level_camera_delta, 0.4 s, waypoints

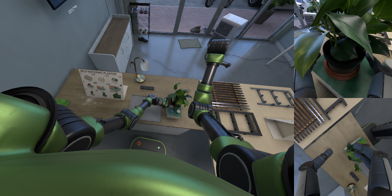R 437 547 455, 11 96 -27, -64 -14 -75, 52, tips 0 -35 145, 12 34 147, -12 34 147. L 263 837 413, 90 26 35, 36 0 -93, 114, tips 0 66 145, 12 -65 147, -12 -65 146. Base. Head 11 62. Camera 955, 0 88 47, 100 0 0

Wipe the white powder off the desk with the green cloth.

R500500500500500500501t500500500i500500500m500500500 L457496488499499500501t500500500i500500500m500500500 B500500500
